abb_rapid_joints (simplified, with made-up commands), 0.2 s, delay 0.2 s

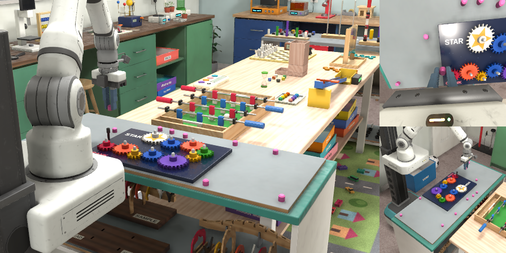R joints -26 36 103 0 40 26, 546 239 146, 1 1 -100, 0 -100 -1, 17. Torso joints 535. Base. Camera -703 -770 637, 82 46 -34, 49 -87 0
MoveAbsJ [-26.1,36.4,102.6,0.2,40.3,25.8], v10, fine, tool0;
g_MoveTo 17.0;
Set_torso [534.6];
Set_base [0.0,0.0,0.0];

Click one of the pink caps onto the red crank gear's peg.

MoveAbsJ [-25.7,29.1,118.0,0.3,32.6,25.3], v400, fine, tool0;
g_MoveTo 0.1;
Set_base [0.1,0.0,0.0];
